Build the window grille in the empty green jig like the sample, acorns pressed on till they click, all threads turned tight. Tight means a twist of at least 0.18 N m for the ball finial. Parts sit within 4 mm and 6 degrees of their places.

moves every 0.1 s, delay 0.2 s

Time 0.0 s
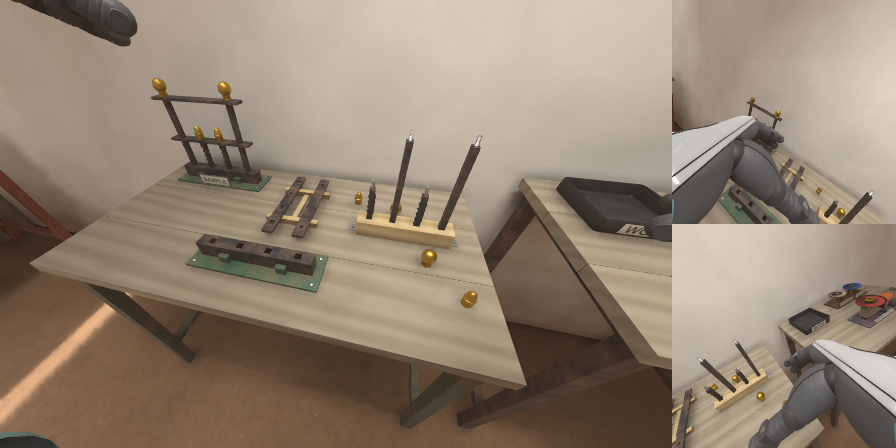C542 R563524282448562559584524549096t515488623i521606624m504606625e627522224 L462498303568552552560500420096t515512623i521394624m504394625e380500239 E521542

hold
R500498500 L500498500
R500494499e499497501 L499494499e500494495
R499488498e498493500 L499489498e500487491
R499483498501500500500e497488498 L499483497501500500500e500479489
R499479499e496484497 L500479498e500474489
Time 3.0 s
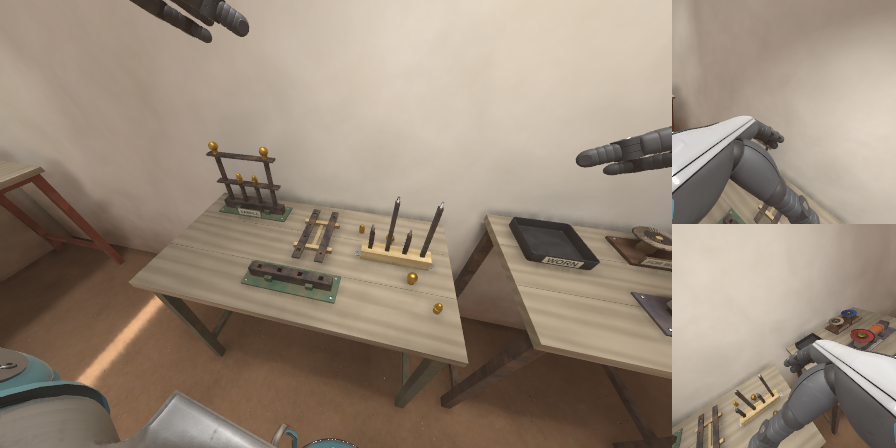C542 R572526306448561559584524549096t515488623i521606624m504606625e627535241 L472500328568552552560500420096t515512623i521394624m504394625e392488247 E521542

hold
hold
L500499500
hold
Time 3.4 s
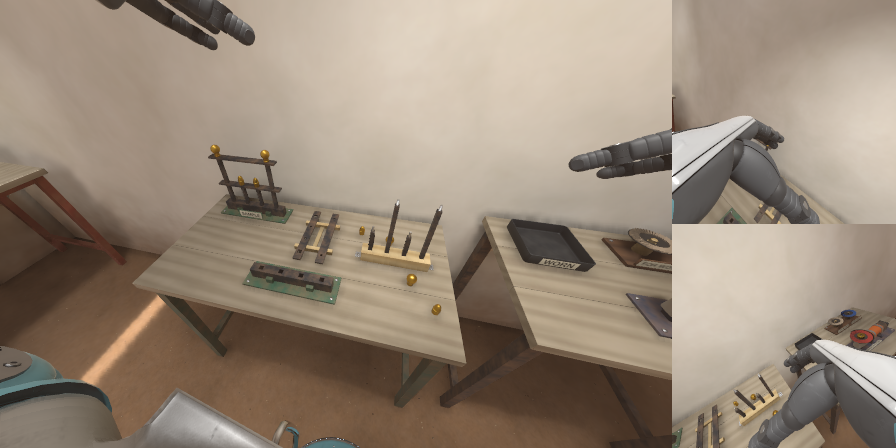C542 R572526306448562559584524549096t515488623i521606624m504606625e627536242 L472501328568552551560500420096t515512623i521394624m504394625e392488248 E521542

hold
B501505502
R500500500 B502516506
B504529510
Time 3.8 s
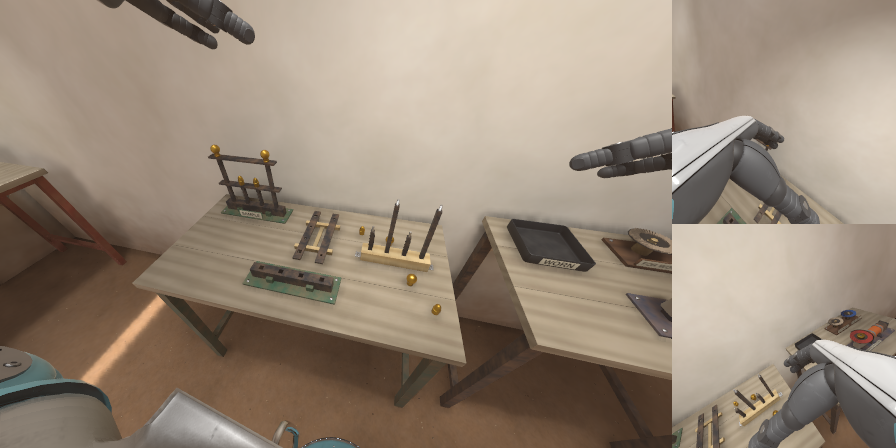C542 R572526306448562559584524549096t515488623i521606624m504606625e626536242 L472500328568552552560500420096t515512623i521394624m504394625e391488248 E521542

L495501502 B506542514
B507552518
B508558520
B508559521
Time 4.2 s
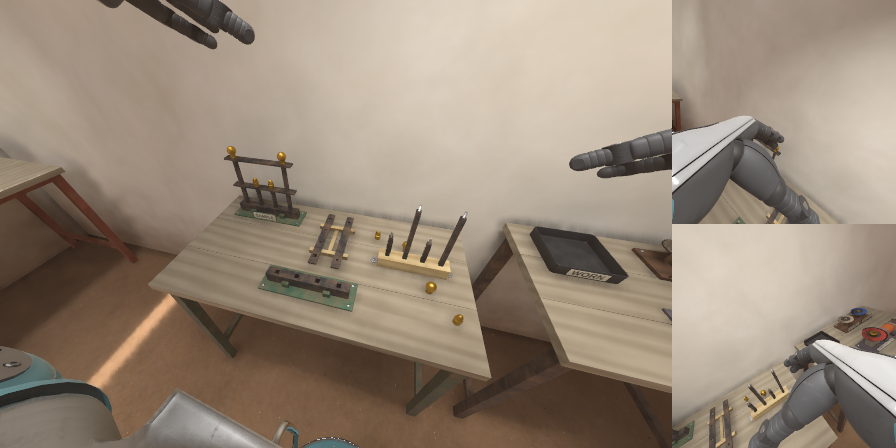C542 R572526306448562559584525549096t515488623i521606624m504606625e627536242 L472501328568552552560500420096t515512623i521394624m504394625e391488248 E521542

B508558521
B507553519
B506544516
B505533512
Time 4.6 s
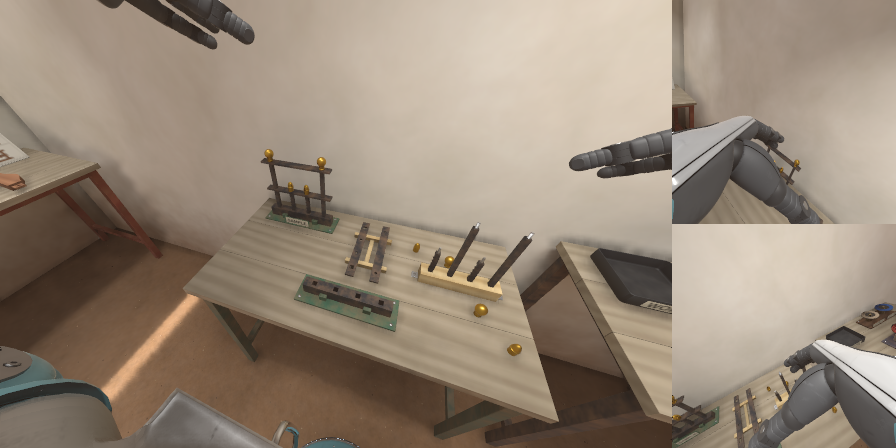C542 R572526306448562559584524549096t515488623i521606624m504606625e627536241 L472501328568552551560500420096t515512623i521394624m504394625e392488248 E521542

B503519507
hold
hold
hold
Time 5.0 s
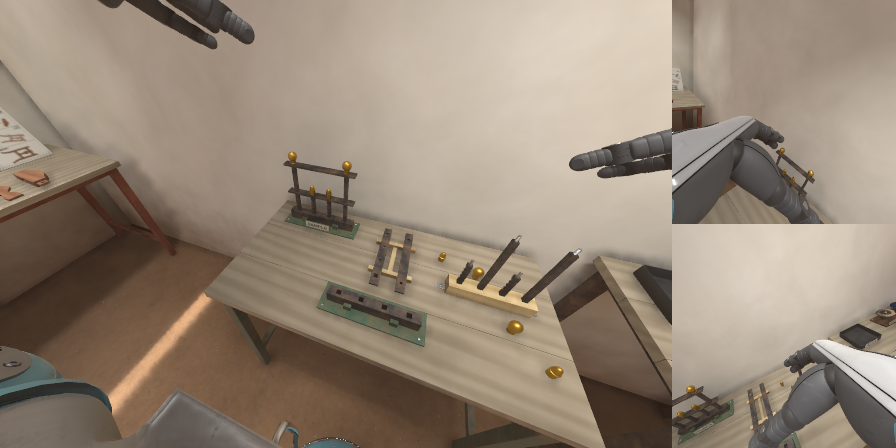C542 R572526306448562559584524548096t515488623i521606624m504606625e627536241 L472501328569552551560500420096t515512623i521394624m504394625e392488248 E521542

hold
hold
hold
hold
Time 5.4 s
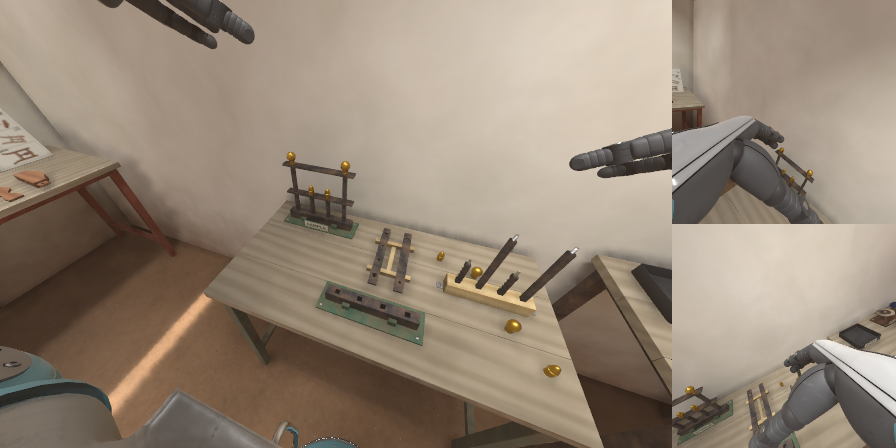C542 R572526306448562559584524549096t515488623i521606624m504606625e627536241 L472501328568552551560500420096t515512623i521394624m504394625e392488248 E521542

hold
hold
hold
hold
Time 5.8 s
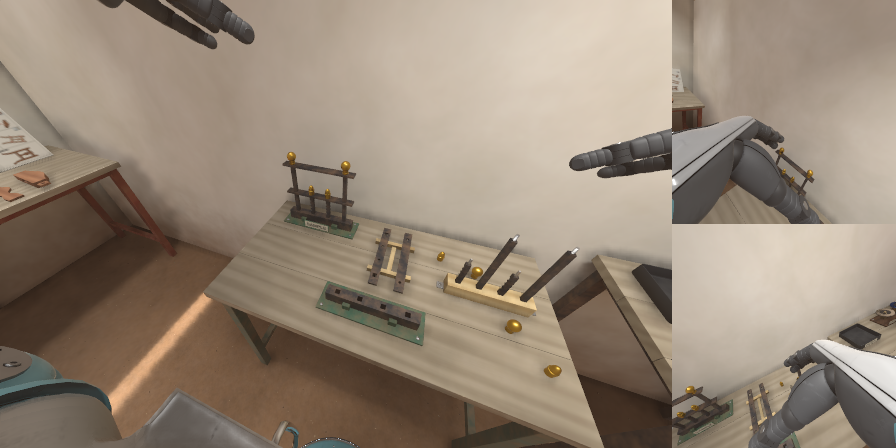C542 R572526306448562559584524549096t515488623i521606624m504606625e627536242 L472501328568552551560500420096t515512623i521394624m504394625e392488248 E521542

Rm500497500
Ri498500500m500480498
Ri496500500m500453483
Ri495500500m502443459
Ri496500500m502459454
Rm502483466
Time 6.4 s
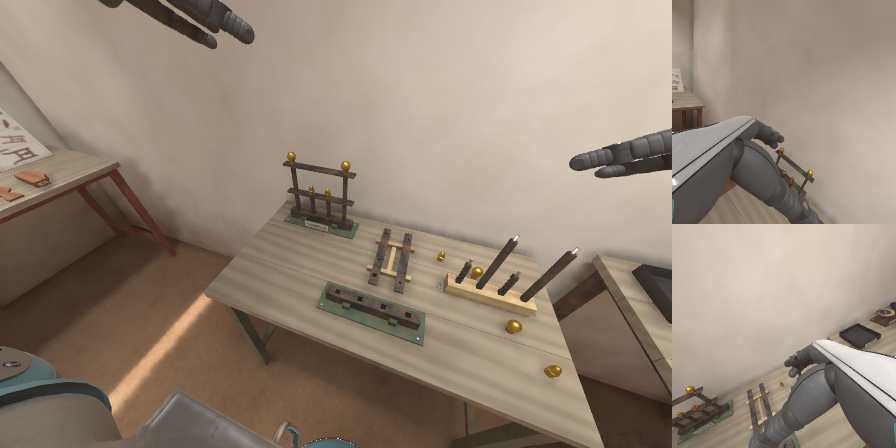C542 R572526306448562559584524549086t515488623i519605624m504572617e627536242 L472501328568552551560500420096t515512623i521394624m504394625e392488248 E521542

hold
Rm500499495
hold
Lm500503500
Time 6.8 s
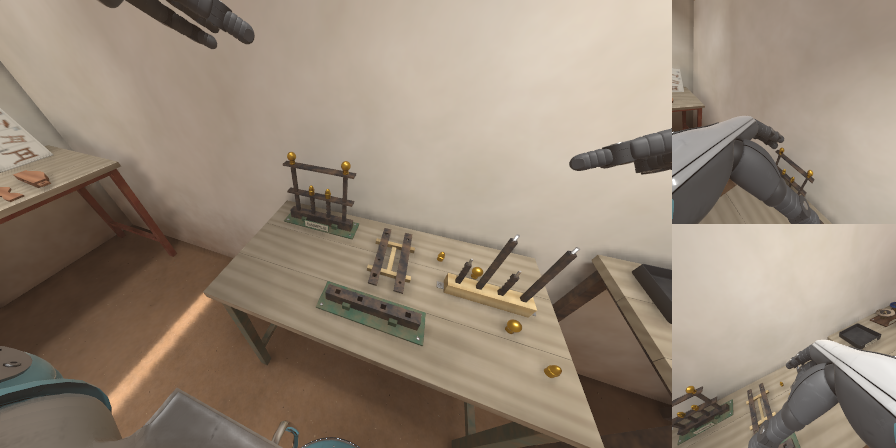C542 R572526306448562559584524549072t515488623i516605624m506544575e627536242 L472501328568552551560500420096t515512623i521394624m504394625e392488248 E521542

Li498500500m500520498
Li496500500m500547483
Li495500500m502556459
Li496500500m502541454
Lm502517466
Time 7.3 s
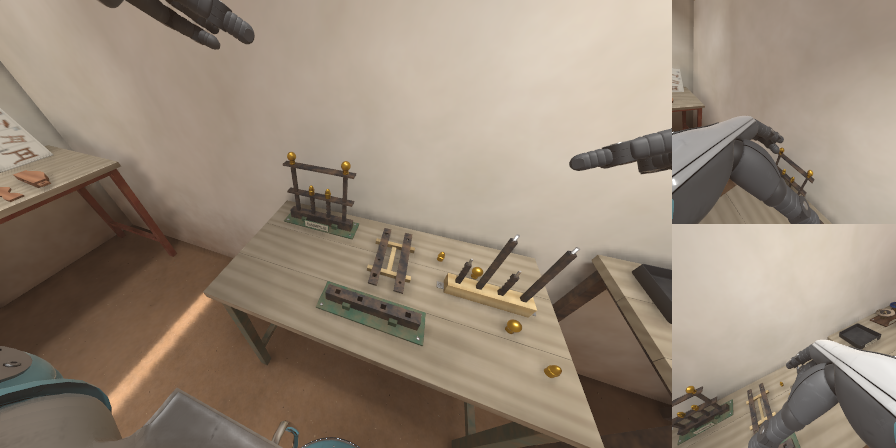C542 R572526306448562559584524549072t515488623i516605624m506543575e627536242 L472501328568552551560500420086t515512623i519395624m504428617e392488248 E521542

hold
Lm500501495
Rt500501500i500495501 Lt500499500i499505501
R501504501500501500500t500506501i500489501 L499504502499501500500t500494501i500511501
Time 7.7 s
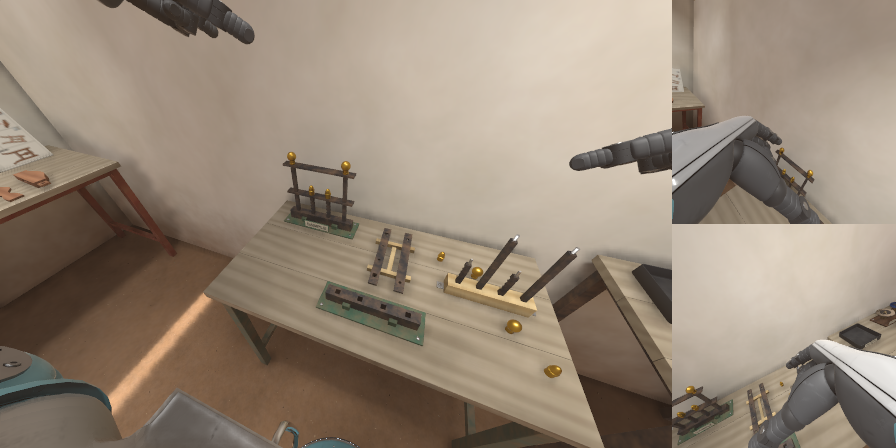C542 R572526306448562559584524549072t515488623i516605624m506543575e627536242 L472501328568552551560500420072t515512623i516395624m506456576e392488248 E521542

R503509503500502499500t500512501i500484501e502500495 L498509504498503501500t500488501i500516501e492508513
R507518506499504498500t500516501i500486500e504500491 L496519510496507503500t500485501i500514500e486515521
R510527509498507497500t500513500i500487500e504504492 L494529515494510504500t500487500i500512500e483522526
R514538512498509496500t500512500i500487500 L492539520493513504500t500488500i500506500
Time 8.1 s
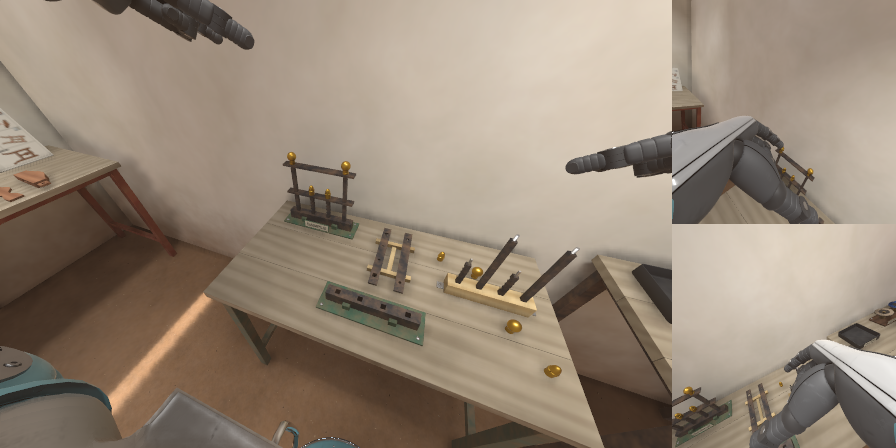C542 R573529307450562560585524547056t515496624i516592625m506543575e628536240 L471503329569554548558499418057t515504624i515408625m506457575e388491253 E521542

R516544515498510495500t500513500i500489500 L491546522493514504500t500493500i500508500m500500499
R518547516497511494500t500513500i500495500 L490550522494515504500t500498500i500501500
R518548515497511495500t500501500 L490551521495514504500t500497500i500503500
R518548515498511495500t501511499i501487498m500500498 L490551519497514503500i500498500e486549522
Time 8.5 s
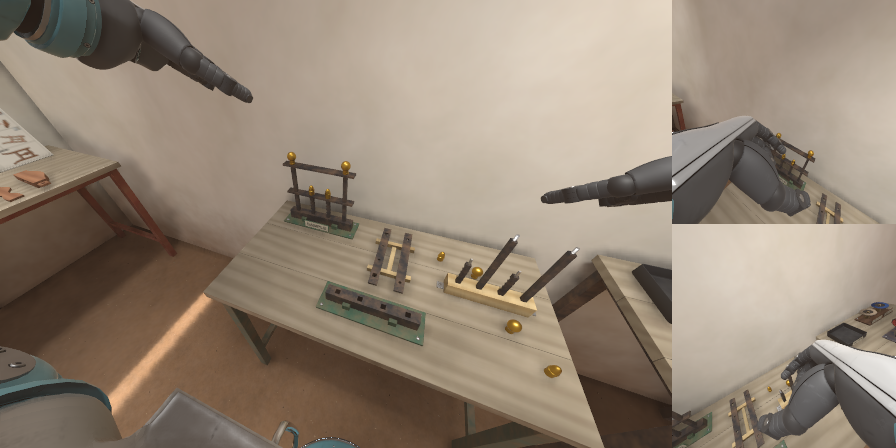C542 R579545313462567564592520535033t515512624i516577625m506543575e628543239 L468520337573562529542493409038t515491624i515419625m506457574e380507266 E521542

R518547515498511495500t499500500i500498500m500500499 L491552518498514502500i500499500m500500501e490541513
R518547515498511495500t499504500 L492552517499513502500e494525505
R518547515498511495500i499505501m500500501 L492553516499512502500e498512503
R518548515498510495500 L492554516499512502500
